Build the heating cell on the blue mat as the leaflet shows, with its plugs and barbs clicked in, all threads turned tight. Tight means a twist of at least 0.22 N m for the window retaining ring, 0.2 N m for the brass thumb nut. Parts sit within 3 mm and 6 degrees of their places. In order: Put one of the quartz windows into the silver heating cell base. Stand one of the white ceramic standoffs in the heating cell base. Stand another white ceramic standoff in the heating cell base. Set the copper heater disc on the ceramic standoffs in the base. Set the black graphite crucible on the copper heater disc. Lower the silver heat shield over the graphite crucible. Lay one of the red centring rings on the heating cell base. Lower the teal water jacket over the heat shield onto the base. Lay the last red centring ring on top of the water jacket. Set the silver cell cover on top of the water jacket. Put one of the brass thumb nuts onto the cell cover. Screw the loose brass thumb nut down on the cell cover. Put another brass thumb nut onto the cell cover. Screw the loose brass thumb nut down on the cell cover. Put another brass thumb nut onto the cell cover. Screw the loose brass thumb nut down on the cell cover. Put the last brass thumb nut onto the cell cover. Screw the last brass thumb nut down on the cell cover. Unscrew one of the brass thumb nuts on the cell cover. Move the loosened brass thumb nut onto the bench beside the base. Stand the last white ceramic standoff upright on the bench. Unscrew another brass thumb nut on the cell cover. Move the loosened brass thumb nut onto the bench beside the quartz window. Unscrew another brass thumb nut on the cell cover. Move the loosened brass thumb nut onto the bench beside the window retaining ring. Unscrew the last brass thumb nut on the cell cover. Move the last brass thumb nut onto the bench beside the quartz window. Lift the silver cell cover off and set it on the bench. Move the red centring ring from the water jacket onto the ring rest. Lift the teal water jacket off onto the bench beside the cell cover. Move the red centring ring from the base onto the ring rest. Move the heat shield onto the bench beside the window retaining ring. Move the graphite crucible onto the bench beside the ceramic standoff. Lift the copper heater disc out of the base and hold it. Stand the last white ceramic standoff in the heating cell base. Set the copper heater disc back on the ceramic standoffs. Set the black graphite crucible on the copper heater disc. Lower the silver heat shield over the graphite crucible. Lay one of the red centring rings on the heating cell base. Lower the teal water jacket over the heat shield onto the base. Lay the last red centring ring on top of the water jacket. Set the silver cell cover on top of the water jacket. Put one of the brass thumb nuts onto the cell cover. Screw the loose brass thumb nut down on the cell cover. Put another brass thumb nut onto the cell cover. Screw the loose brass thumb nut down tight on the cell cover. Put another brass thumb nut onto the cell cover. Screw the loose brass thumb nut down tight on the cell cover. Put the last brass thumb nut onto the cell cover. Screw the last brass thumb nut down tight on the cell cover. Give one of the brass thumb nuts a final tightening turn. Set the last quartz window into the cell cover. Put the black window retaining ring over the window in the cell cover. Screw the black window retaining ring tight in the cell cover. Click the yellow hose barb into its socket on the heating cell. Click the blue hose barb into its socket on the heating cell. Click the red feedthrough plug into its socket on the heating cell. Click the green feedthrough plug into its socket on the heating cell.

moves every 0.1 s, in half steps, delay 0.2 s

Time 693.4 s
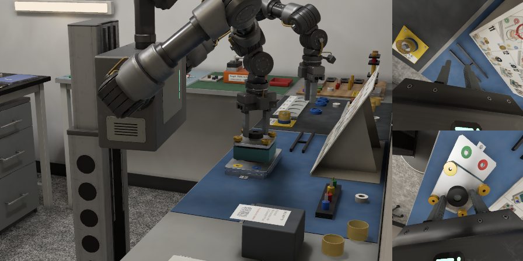C516 R546619646500600500579500561056e525516595 L601611723500600500525500403032e556528764

R500500500500424500500
R500500500500468500500
hold
hold
hold
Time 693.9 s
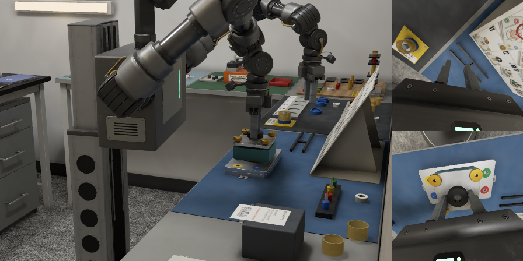C516 R546619646500600499523501597047e523514597 L601611723500600500524500403032e556528764

R500500500500500500493
R500500500500500500504
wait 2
R500500500500546500500
R500500500500592500500e506508490
R500500500500612500500
R500500500500612500500
R500500500500610500500e509512489
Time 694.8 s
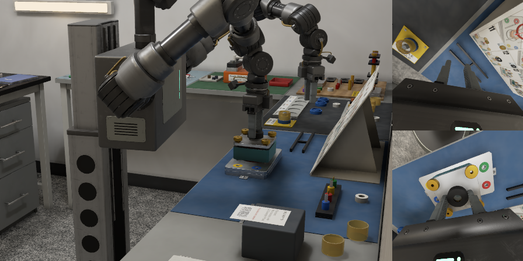C516 R546619646500600500561500579047e525516596 L602611723500600500525500403032e556528764

R500498500500610500500
R500498500500612500500
R500498500500612500500e509510489
R500498500500612500500
R500498500500612500500
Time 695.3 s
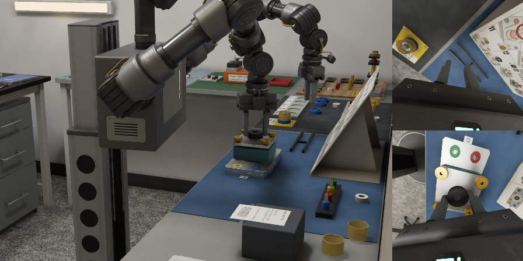C516 R546619646500600500600500490047e527519593 L602611723500600500525500403032e556528764

R500498500500612500500e506512492
R500498500500608500500
R498498499500580500500
R498498499500550500500
R498498499500534500500
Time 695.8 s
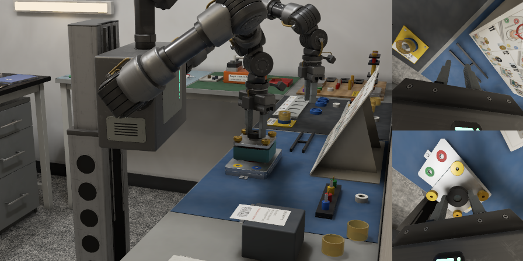C516 R546619646500600500547500412047e529523591 L601611723500600500525500403032e556528764

R500498500500532500500
R500498500500532500500
R500498500500532500500
R500498500500530500500e500496500
R500498500500532500500
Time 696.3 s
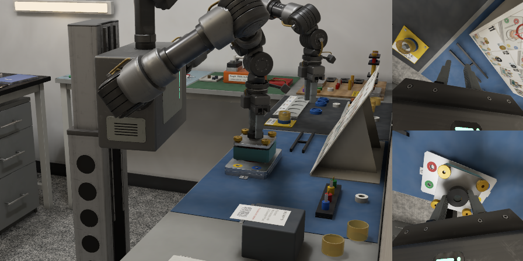C516 R546619646500600501517501401047e530524590 L601611723500600500524500403032e556528764

R500498500500532500500
R500498500500532500500
R500498500500532500500
R500498500500530500500
R500498500500524500500
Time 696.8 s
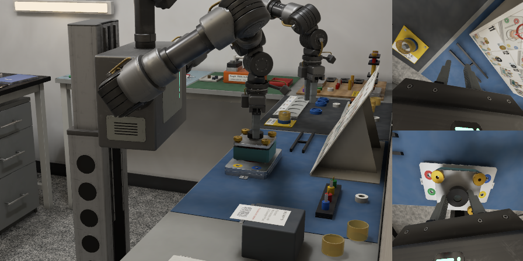C516 R546619646500600501488501401047e531525590 L602611723500600500524500403032e557528764

R500500500500500500500
hold
hold
hold
hold
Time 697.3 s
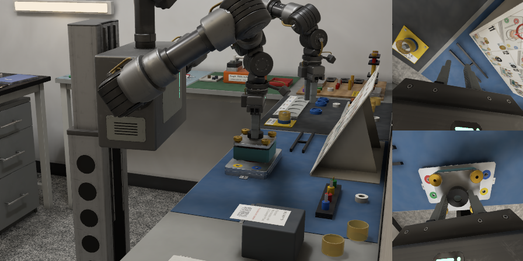C516 R546619646500600501480501402047e531525590 L602611723500600500524500403032e557528764

R498500499500500500500
R498500499500508500500
R498500499500516500500
R498500499500516500500
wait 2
R500500500500502500510
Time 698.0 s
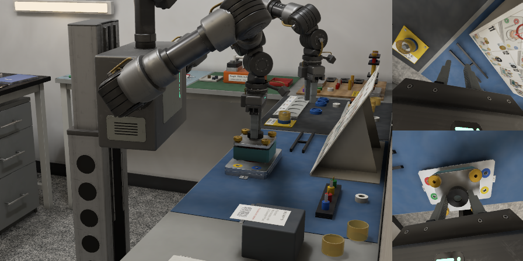C516 R546619646500600501473501404047e531525590 L602611723500600500525500403032e557528764

R500500500500502500509
hold
hold
R500496500
R501474498500502500500
R508452490500508500476
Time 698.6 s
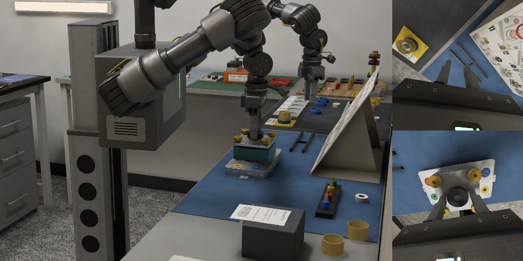C516 R546619646500600501472501404056e531525590 L602611723500600500524500403032e557528764

R538452466500530500500
R568466439500554500500
R589486422499568502500e496508464
R593498415499574502500e502516468
R583504420500578500500e508522471
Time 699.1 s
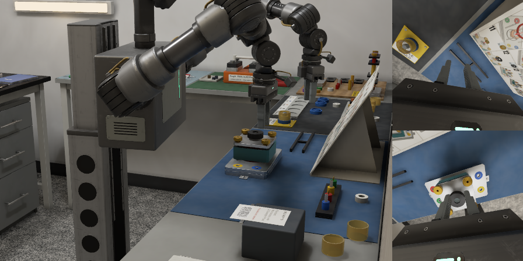C516 R556610637500600501447501415032e528523583 L601611723500600500525500403032e556528764

R567506426498580499500
R552510431498584499500e502512479
R545512432498586499500e499510480
R543514427498584499500e502518475
R541520417498582499500
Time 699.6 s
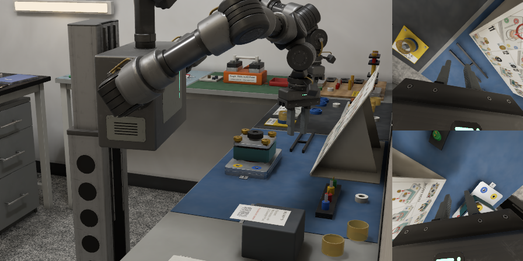C516 R575611617499600500404500473032e529527576 L602611723500600500524500403032e557528764

R539526401498576499500
R538530388500572500500
R534530393501564498500
R528528406498554499500
R519524439498538499500
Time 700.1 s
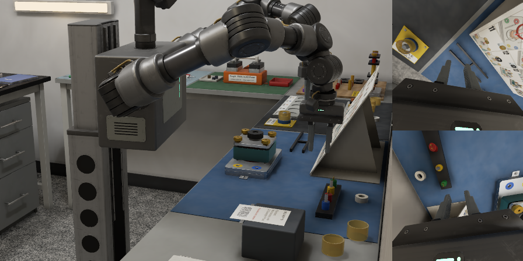C516 R585617592499600501409499542032e530537565 L602611723500600500525500403032e557528764

R510522465498524499500
R503518486
R502512496500502500500
R500506500
hold
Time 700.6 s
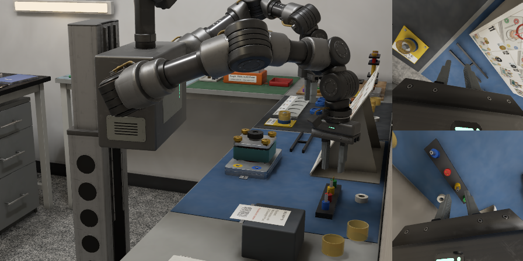C516 R589623580500600500423500564032e531542562 L602611723500600500525500403032e557528764

hold
R496518498501502498500
R494536498e499514487
R494548498
R498548499
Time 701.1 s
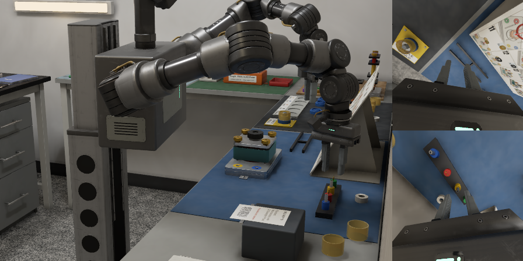C516 R588626580500600500424500564032e531544560 L601611723500600500525500403032e557528764

R500540500
R500526500
R500518500
R500510500498500499477
R500504500
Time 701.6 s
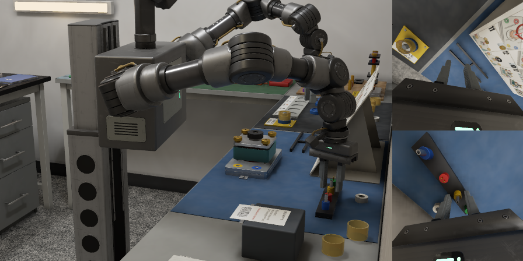C516 R588636580500600500423500564032e532549559 L602611723500600500525500403032e557528764

R500500500500500500500
hold
hold
R498500499
R498496499
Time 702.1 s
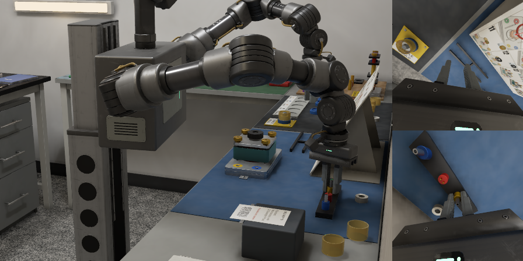C516 R588637580500600500423500564016e532549559 L601611723500600500524500403032e557528764

R500476500
R499448502
R490418509500496500500
R477404519500488500500e474430511
R449426544500476500500e465426505
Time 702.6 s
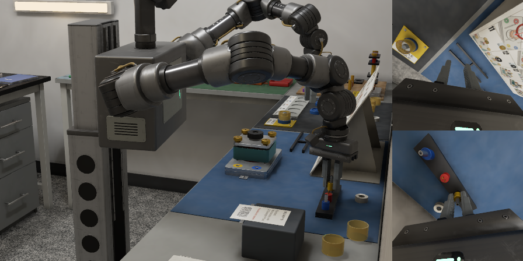C516 R588630580501600500423500564016e530544559 L602611723500600500525500403032e557528764

R421460567499466502500e464442494
R405486578499460502500e470464488
R404496581502458501500e478476491
R403502583502458501500e487482499
R402502585501458503500e494482508
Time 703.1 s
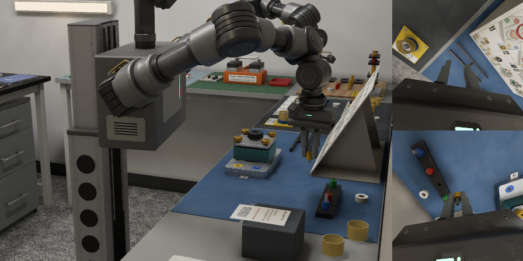C516 R571617595501600499409501541016e522530558 L601611723500600500525500403032e557528764

R402502585501458503500e501482520
R402502585501458503500
R402504585502458501500
R408512581500458500500
R429538562502466501500
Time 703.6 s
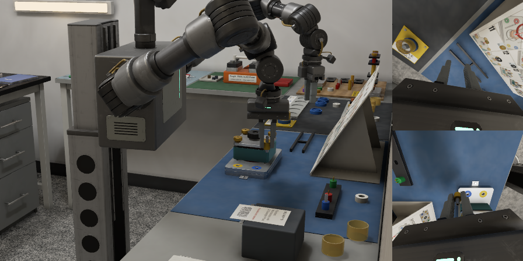C516 R545617616501600500400501505016e522525564 L601611723500600500525500403032e557528764

R453562541501478503500e541530543
R478562521501488503500e535534530
R495544507
R499526502
R497514501
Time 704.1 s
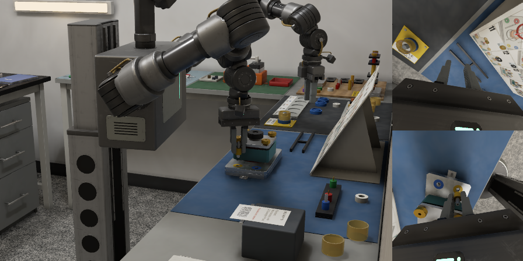C516 R532629628500600500402500483016e530530574 L602611723500600500524500403032e557528764

R497506501
hold
hold
hold
hold
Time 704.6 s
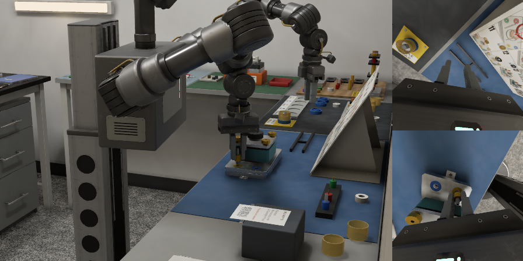C516 R532631628500600500401500483016e531532574 L601611723500600500524500403032e557528764

hold
hold
R501504498
R501510498
R501514498
R500514500
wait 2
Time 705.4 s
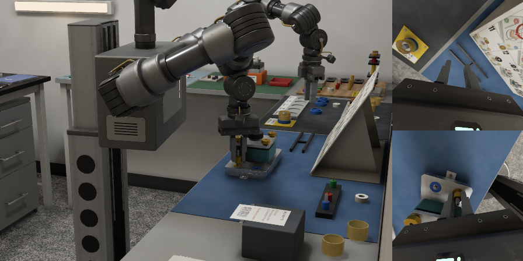C516 R532633628500600500402500483016e533534574 L601611723500600500525500403032e557528764

hold
R501508498
R501516498
R500516500
R501520498
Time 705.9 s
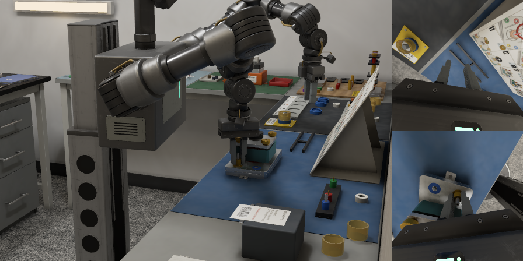C516 R532635628500600500402500483016e533535574 L601610723500600500525500403032e557528764

hold
hold
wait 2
R500508500
R500498500
R500496500
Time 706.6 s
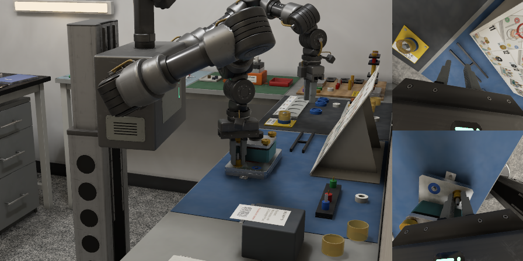C516 R532635628501600500401501483016e533535574 L601611723500600500525500403032e557528764

hold
hold
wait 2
R500500500
hold
hold
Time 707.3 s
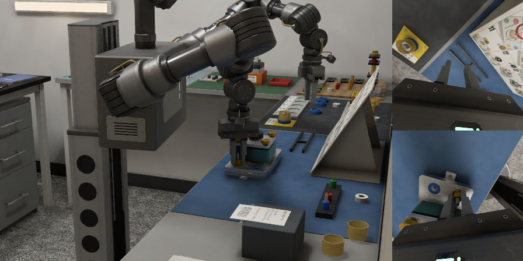C516 R532635628500600500402500483016e533535574 L601611723500600500524500403032e557528764

hold
R500500500500500500512
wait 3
R500488500
R500460500
R503428493500504500500
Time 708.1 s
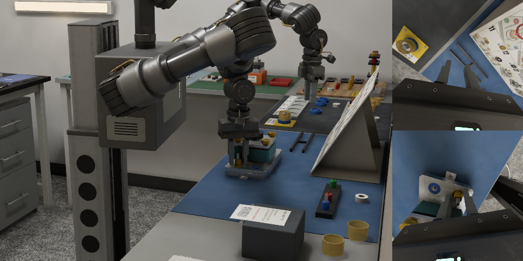C516 R532635628500600500402500483028e533535574 L602611723500600500525500403032e557528764

R512400481500510500500
R526396459500520500504
R548420427500532500500e434462434
R566454402500542500500e448490431
R577480387500548500500e463510433
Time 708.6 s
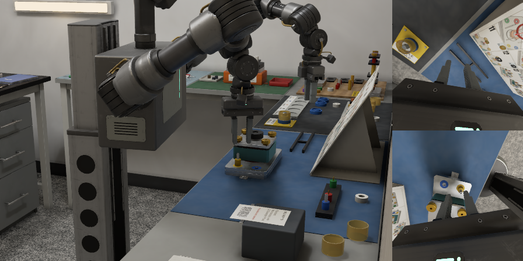C516 R536613622501600500400501493032e519521563 L601611723500600500525500403032e557528764

R579496383500548500500e474522442
R577502382500546500500e482524454
R577504382499546502500e485508474
R577504382498548499500e492502488
R579502381496548498500e504510495
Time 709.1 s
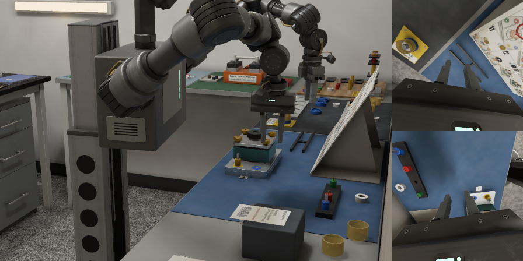C516 R556609593500600501406499534032e511525550 L601611723500600500525500403032e556528764

R579504381498546499500e518522499
R574516390498544499500e529530503
R563544405498542499500
R545564432498532499500
R525564465
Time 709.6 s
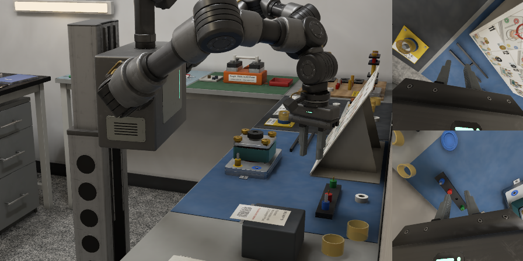C516 R575611563500600501428499569032e516531549 L602611723500600500524500403032e557528764

R509548489496504498500
R501530498
R500514500
R502506501
hold
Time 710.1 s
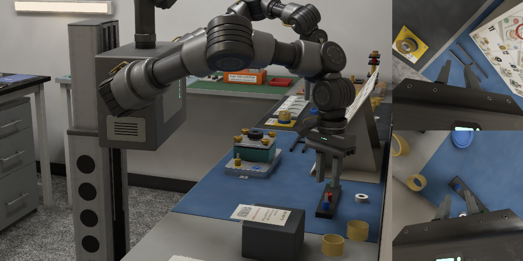C516 R580623556500600500436500577032e520539547 L601611723500600500524500403032e557528764

hold
hold
R497518501
R497536501
R500550500
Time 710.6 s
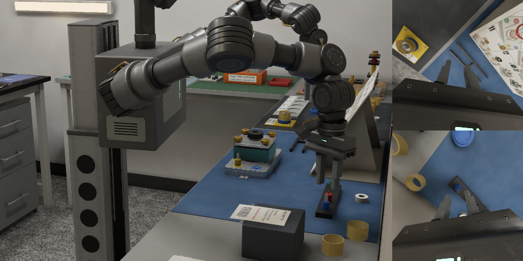C516 R580625557500600500436500577032e520539547 L601611723500600500524500403032e557528764

R501550498
R500540500
R499528502
R499516502
R500510500502500501477
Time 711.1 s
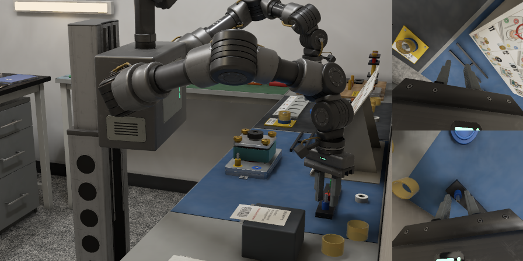C516 R580636557500600500436500577032e522546545 L602611723500600500524500403032e557528764

hold
hold
hold
hold
hold
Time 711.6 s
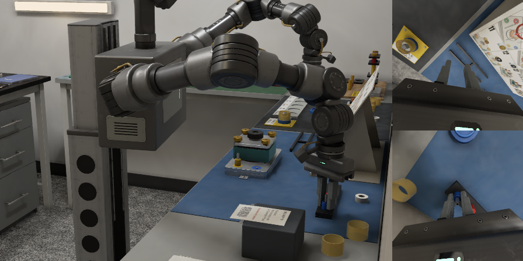C516 R580637557500600501436499577016e522547545 L601611723500600500525500403032e557528764

R500496500
R500474500
R499448502
R494418510498494499500
R485404526500486500500
R468426561500472500500
R451462592500458500500e479456509
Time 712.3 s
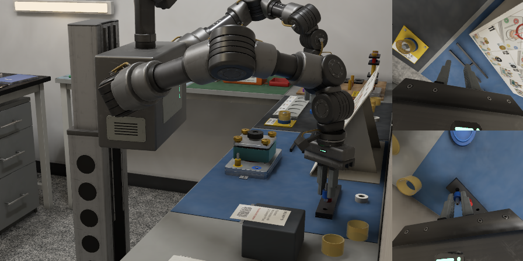C516 R579625558500600500434500575016e519538547 L602611723500600500524500403032e557528764

R442488608500452500500e486468512
R440496614502450501500e496476516
R440500614501450503500e505482524
R439500616502450501500e512480533
R439502617502450501500
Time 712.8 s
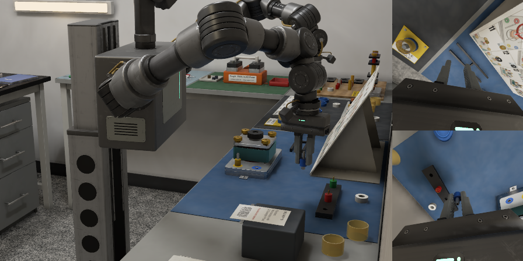C516 R566617583501600500410501544016e516530551 L601611723500600500525500403032e556528764

R439502616502450501500
R439504616502450501500
R443512611501452503500
R455538588501460503500
R470562557502472501500e540526545
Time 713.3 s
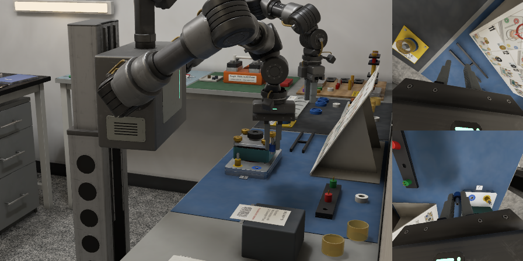C516 R550617613501600500400501500016e522525564 L601611723500600500524500403032e557528764

R487560527502486501500e531530524
R495544507
R500526500
R500514500
R499506502
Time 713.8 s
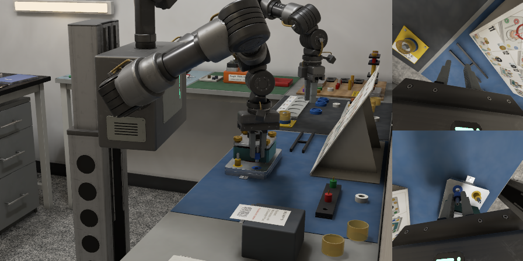C516 R545630623500600500401500483016e530532570 L602611723500600500524500403032e557528764

hold
hold
hold
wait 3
R499506497
R499512497
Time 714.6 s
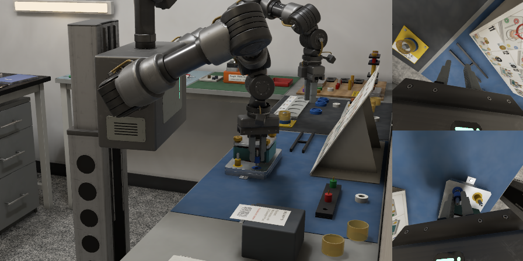C516 R545631623500600500401500483016e530533570 L601611723500600500525500403032e556528764

R499516497
R500514500
R500510500
hold
hold
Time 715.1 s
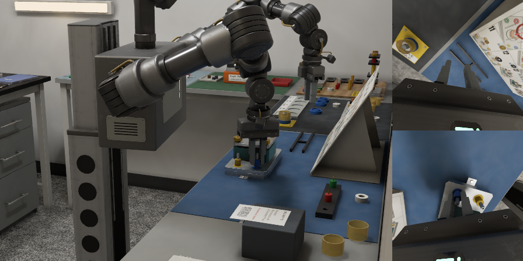C516 R545634623500600501401500483016e531535570 L601611723500600500525500403032e556528764

hold
R500506500
R500514500
R500516500
R500522500
R501520498500500500500
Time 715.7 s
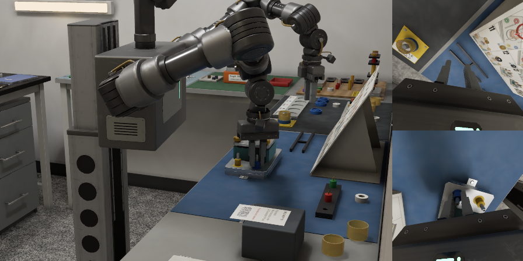C516 R545635623500600500401500483016e532536570 L601610723500600500524500403032e557528764

hold
hold
R498508499
R498498499
R498496499
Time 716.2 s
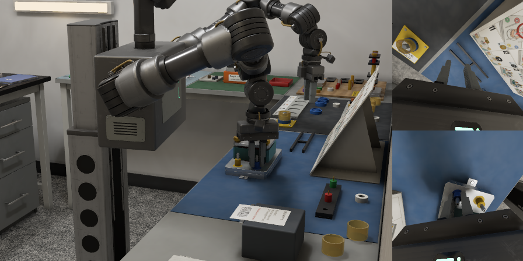C516 R545635623501600500401501483016e532536570 L601611723500600500524500403032e557528764

hold
hold
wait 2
R500500500
hold
hold
